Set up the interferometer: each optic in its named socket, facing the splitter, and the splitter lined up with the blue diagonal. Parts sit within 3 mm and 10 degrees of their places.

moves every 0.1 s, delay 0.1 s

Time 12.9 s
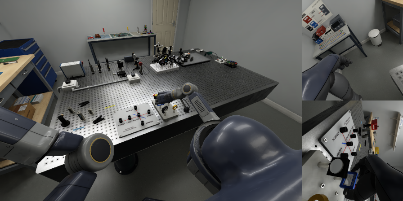C542 R517630389484578560404500474029t515515624i515576625m506544574r490540566l479539560e581610303 L390568270502600507587495550096t515512623i521394624m504394625r487393622l472396602e459576281 E464542

Rt501517497i502484497m500500497r500500497
Rt501518497i502482496m500500497r500500497l501500497
Rm500500497r500500497
Rm500500497r500500497l501501498
Rm500500497r500500497l500500498
R500497498
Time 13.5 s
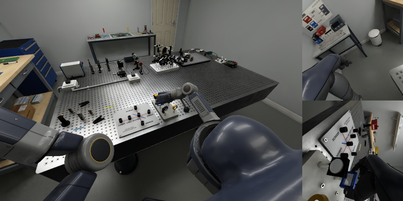C542 R517630389484578560403500474027t516517624i516575625m506544569r490540561l480539555e581610303 L390568270502600507587495550096t515512623i521394624m504394625r487393622l472396602e459576281 E464542

R500490498m500500497r500501497l500500498
R499480498
R494470497501501500500m500500497l500501498
R488465493500504500500
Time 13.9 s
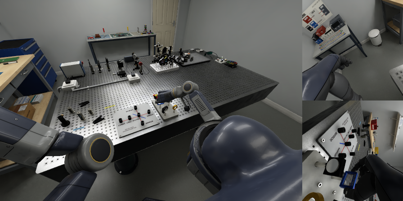C542 R517626389484578560403500474027t516517624i516575625m506544566r491540558l479540553e582608304 L390568270502600507587495550096t515512623i521394624m504394625r487393622l472396602e459576281 E464542

R476471488500512500500m500501498r499501499l500501499e502491509
R463481484500519500500
R455491481500523501500
R453496480500525501500r500501499l500501499
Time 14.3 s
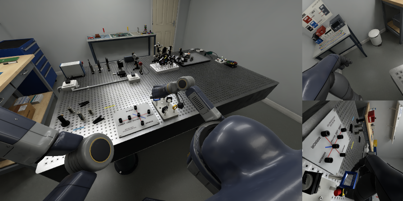C542 R507614386495578562401501490027t516517624i516575625m506545563r490541557l479541551e582605308 L390567270502600507587495550096t515512623i521394624m504394625r487393622l472396602e459576281 E464542

R452498480500526501500
R453499481500526501500
R459502483501520501500
R467506485501512501500
